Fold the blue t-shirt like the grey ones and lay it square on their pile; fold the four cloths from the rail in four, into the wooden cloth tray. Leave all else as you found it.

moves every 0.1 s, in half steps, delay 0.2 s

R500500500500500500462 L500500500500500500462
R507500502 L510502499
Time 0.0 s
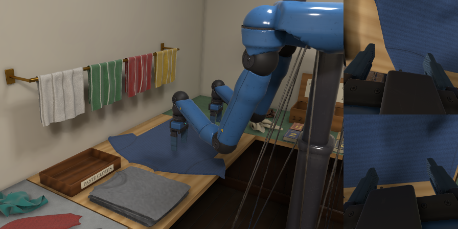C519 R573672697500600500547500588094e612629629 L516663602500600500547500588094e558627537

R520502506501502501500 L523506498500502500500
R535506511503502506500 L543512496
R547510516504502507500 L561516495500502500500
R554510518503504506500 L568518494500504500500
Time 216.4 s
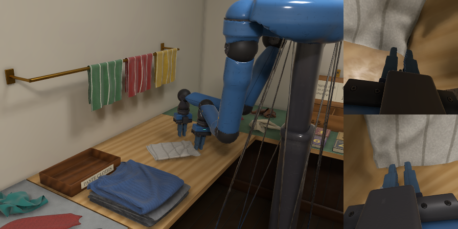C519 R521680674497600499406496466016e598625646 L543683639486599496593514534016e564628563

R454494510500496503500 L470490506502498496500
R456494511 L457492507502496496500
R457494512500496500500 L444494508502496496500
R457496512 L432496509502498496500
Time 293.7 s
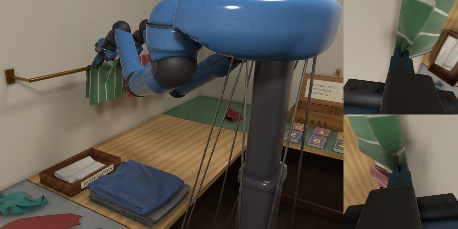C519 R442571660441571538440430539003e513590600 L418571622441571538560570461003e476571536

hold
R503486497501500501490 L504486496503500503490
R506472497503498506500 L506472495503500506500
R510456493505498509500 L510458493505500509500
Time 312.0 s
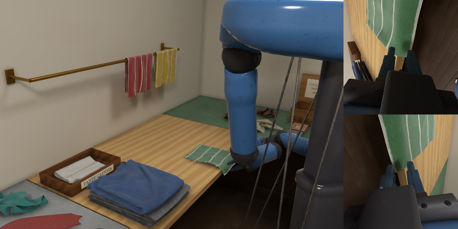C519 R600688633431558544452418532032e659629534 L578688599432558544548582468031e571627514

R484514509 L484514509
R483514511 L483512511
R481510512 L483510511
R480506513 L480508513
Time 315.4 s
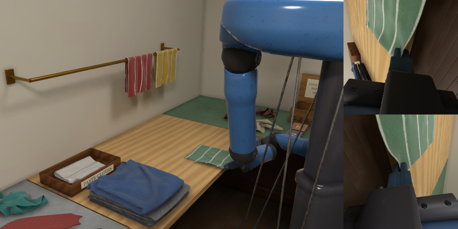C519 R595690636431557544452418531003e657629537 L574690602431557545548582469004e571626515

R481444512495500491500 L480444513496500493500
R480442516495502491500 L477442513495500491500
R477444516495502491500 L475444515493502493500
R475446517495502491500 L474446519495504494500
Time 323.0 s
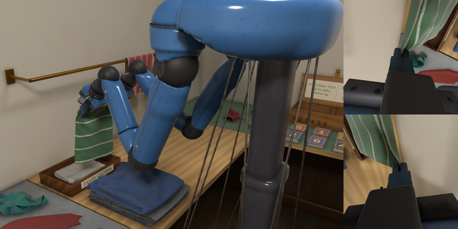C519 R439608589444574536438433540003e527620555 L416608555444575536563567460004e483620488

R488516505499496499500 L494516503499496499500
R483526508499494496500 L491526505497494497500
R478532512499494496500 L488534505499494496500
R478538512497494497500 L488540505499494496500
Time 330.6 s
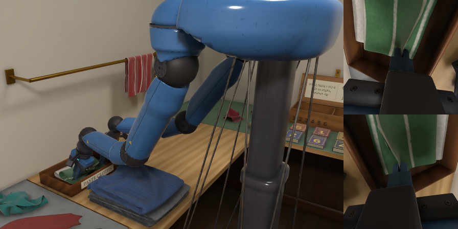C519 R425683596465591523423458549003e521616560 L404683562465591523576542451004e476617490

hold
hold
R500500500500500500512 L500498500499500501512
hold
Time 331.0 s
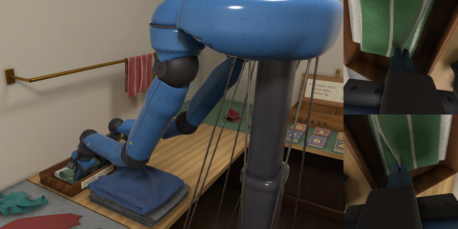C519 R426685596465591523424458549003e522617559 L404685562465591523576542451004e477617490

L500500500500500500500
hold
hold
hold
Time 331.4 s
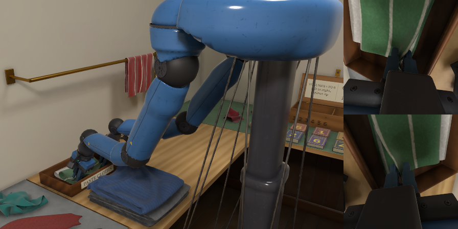C519 R426685596465591523424458549015e522617559 L404685562465591523576542451016e477617490

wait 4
R506488497 L504488496
R512476492 L512476492
R516462488 L517462489
R519452488 L519452488
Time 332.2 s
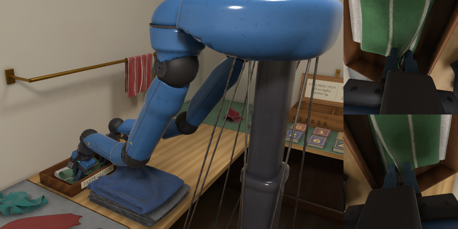C519 R426684596465591523424458549015e523617559 L404684562465591523576542451016e477618489

R517448492 L516448491501500501500
R513448496501500501500 L513448493
R510446499 L510446496503500503500
R510446502503500503500 L506446497501500504500
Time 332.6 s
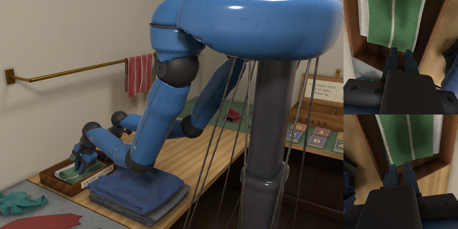C519 R430674593464590523424457549015e527620557 L408674560464590523576543451016e481620485

R511446506 L506446497501500504500
R511446509501498504500 L504446499503500503500
R507454507 L503456500503500503500
R505470506501500501500 L501468501
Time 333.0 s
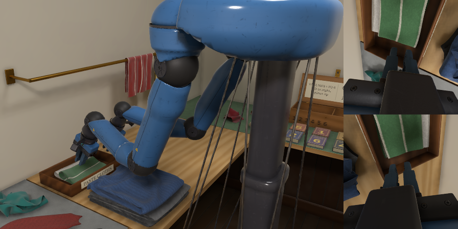C519 R432662594463589525425455549015e530621556 L410662559462589525575545452016e483622484

R501484504 L500484500
hold
hold
hold
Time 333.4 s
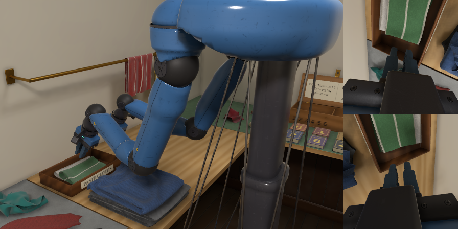C519 R434655595461588525426453548015e531622557 L410655559461588526574547452016e483622484

R508482506503500503529 L510482507501500504529
R518464516503500506500 L518464516504500507500
R529444528505500509500 L527444527505500509500
R534430537508500512500 L533430535507500510500
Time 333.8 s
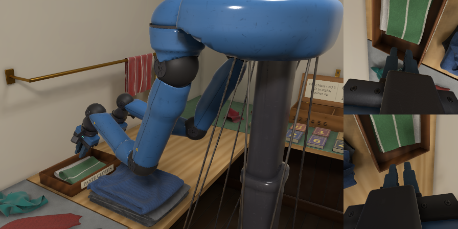C519 R434653596460588526426452547015e531622557 L411653559460588526574548452016e484622484

R535424538508500512500 L535422538508500512500
R532424538508500512500 L532422538507500513500
R530422538508500512500 L530422538507500513500
R528422539507500513500 L527422538508500512500
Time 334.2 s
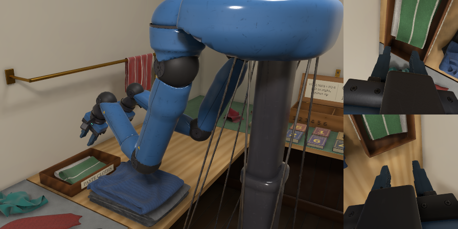C519 R441639603453583530430444545044e536623558 L417639566453583530570556455044e486621487

R525420539507502513500 L524422538508500512500
R524420538508502512500 L523420539508500512500
R523418539508500512500 L523418539507500510500
R521420540507500510500 L521418538507500510500
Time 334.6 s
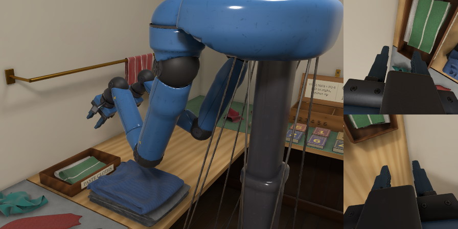C519 R447621611445576535436435542044e537623561 L424622575445576535564565458045e487619494

R521418540505500509500 L520418536507500510500
R520418539505500509500 L518418538505500509500
R518418538507500510500 L518418538507500510500
R518418538507500510500 L518418535507500510500
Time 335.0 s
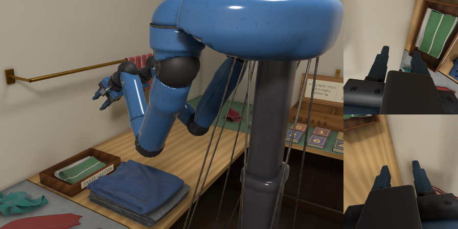C519 R452603620440570538442428538044e533620567 L428603583440570539558572462045e487613503

R520416539508500509500 L518416535507500510500
R518416538507500507500 L517418536505500509500
R514420539503500506500 L513420537503500506500
R508422541 L508422541
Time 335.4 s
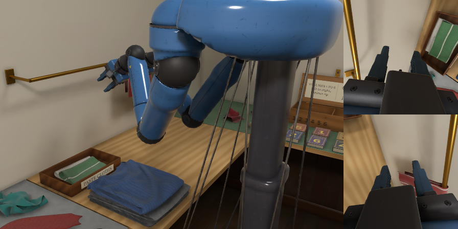C519 R457585629435563542447422534044e528615577 L432585591435563542553578466045e488606514

R497424547 L497424547
R487428548 L490428548
R486442538 L487440539
R489456526500500497500 L489458526500500497500
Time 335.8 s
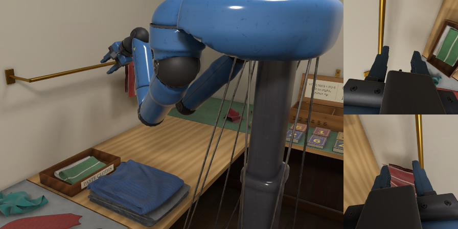C519 R458567638433561543449421533044e521604590 L434568601433561542551579467045e487593526

R495476513 L495478513
L500490503
R501498499
hold
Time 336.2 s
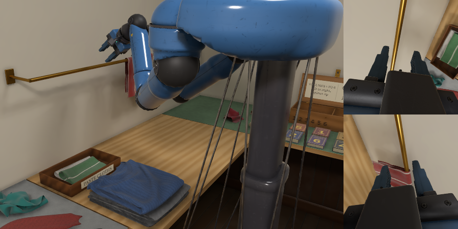C519 R456558645434562542448422533044e517595597 L432558607434562542552578466045e485582532

B500499500
B500495500
B500488500
B500480500
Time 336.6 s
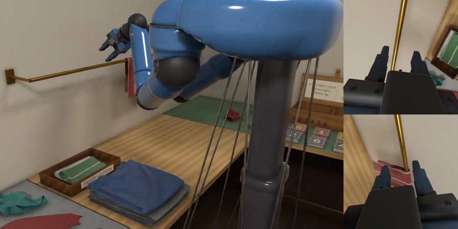C519 R456558645434562543448421533044e517595597 L432558607434562542552579467045e485582532

B500472500
B500464500
R505502509499500501500 B500458500
B500453500
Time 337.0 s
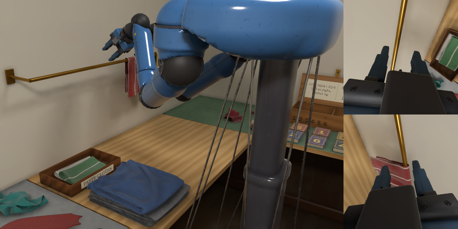C519 R460558651434562543448421533044e521595604 L436558613434562543552579467045e490582539

R501500501 B500449499
L500500500 B500447499
B500447500
B500447500
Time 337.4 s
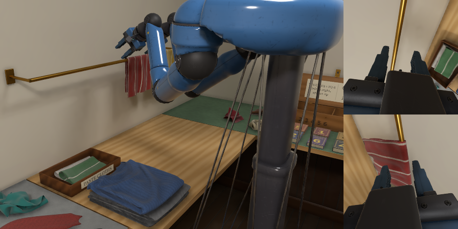C519 R472558669434562543448421533044e533595621 L448558631434562542552579467045e501582556

B501448500
B501451500
B500456500
B500462500
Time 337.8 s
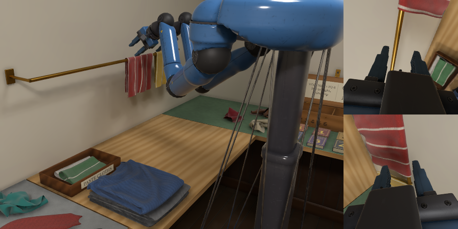C519 R485558689434562542448421534044e546595641 L461558651434562542552579466045e514582576

B500468500
B500476499
B500484500
B500492500
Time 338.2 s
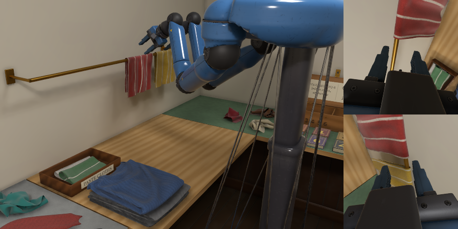C519 R495558704434562542448421534044e555595655 L471558667434562542552579466045e523582591

hold
hold
hold
hold
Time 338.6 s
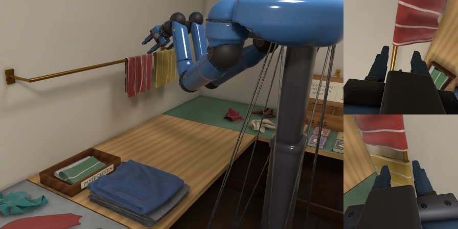C519 R497558708434562542448421534044e558595659 L473558670434562542552579466045e526582594

hold
R493504507499500499490 L493502507499500499490
R481508509497500497500 L481506509497500497500
R468512513497500494500 L467512511497500494500
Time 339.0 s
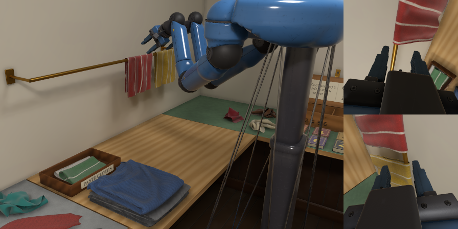C519 R497558707434562543448421534044e558595659 L473558669434562543552579467045e526582594

R463518515496500493500 L458518514496500493500
R460520518496500493500 L458520517496500493500
R462522518496500493500 L462522518496500493500
R467524517496500493500 L468522519496502493500
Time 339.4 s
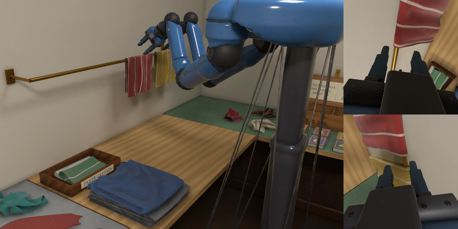C519 R491561710436565541445424536034e555593659 L466561672436565541555576464045e522579595

R470524517496500496500 L468524519496502493500
R470526517497500497500 L468526516
R470528517 L468526516
R470530517 L470530517500500500500
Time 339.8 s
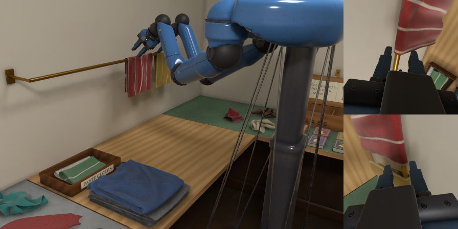C519 R483566714440570538441429538034e552590659 L458566677440570539559571462035e517574595

R472532517 L472532517
R480528513 L480528513
R487520509 L487520509
R494510503 L496508504
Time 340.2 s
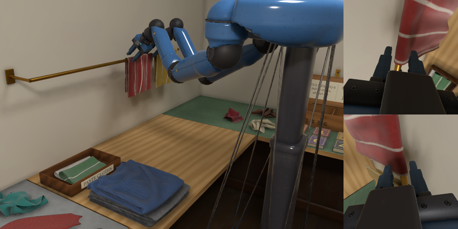C519 R476573718440571538441429538034e552589659 L451573680441571538559570461035e514572595

hold
L501498499
L501500499
hold
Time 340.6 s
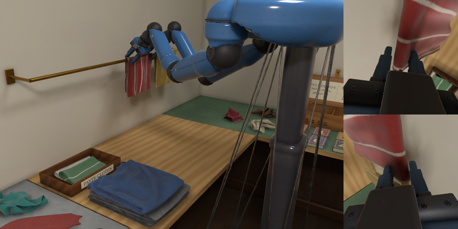C519 R474576720440571538441429538034e552590658 L450576682441571538559571461035e513572595

hold
hold
R500498500
hold
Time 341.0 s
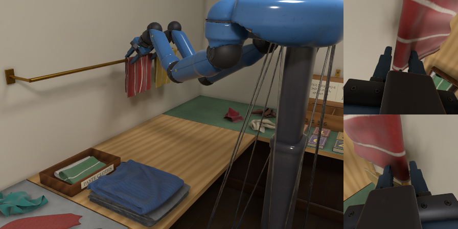C519 R474576719440571538441429538034e552590658 L450576682441571538559571461035e513572595

hold
hold
R500498500500500500497 L500500500500500500497
hold
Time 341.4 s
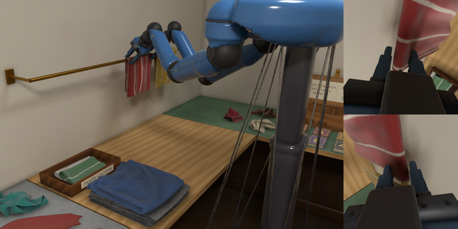C519 R474576719440571538441429538034e552590658 L450576682441571538559571461035e513572595

hold
hold
R500500500500500500497 L501498499500500500497
hold
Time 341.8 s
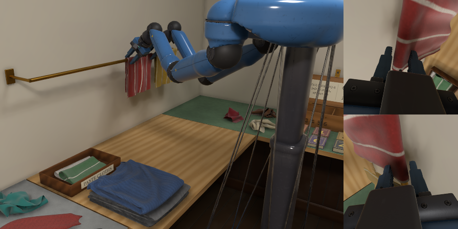C519 R474576720440571538441429538031e552590658 L450576682441571538559571461032e513572595

R501498499500500500497 L500498500500500500497
hold
R499500499500500500497 L501500499500500500497
L501500499
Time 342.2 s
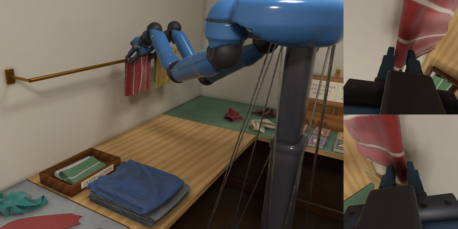C519 R474576720440571538441429538025e552590658 L450576682441571538559571461026e513572595

R501500499500500500497 L500500500500500500497
hold
R501502499500500500497 L501500499500500500497
hold
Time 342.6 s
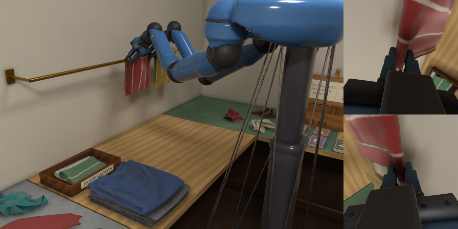C519 R474576720440570538441429538019e552590658 L450576682441571538559571461020e513572595

R501502499499500499497 L500500500500500500497
hold
hold
hold
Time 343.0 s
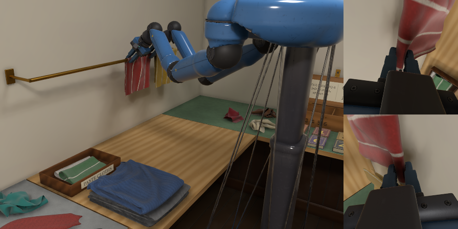C519 R474576720440570538441429538019e552590658 L450576682441571539559571462019e513572595

hold
hold
hold
hold
hold
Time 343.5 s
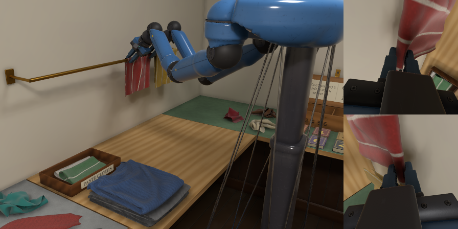C519 R474576720440570538441429538019e552590658 L450576682441571539559571462019e513572595

hold
R504500499 L501500499
R506498497 L503498497
R507496496 L503496497
L504494496
R509494495 L506492495
R510492493 L506492495
